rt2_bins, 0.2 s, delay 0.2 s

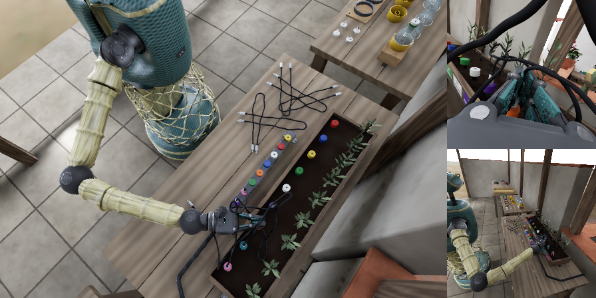R 902 -441 155, 82 58 -2, 58 -82 2, 6. Camera 931 -605 1100, -28 30 -91, 81 59 -5

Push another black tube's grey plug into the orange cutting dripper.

0 128 127 129 128 128 128 255
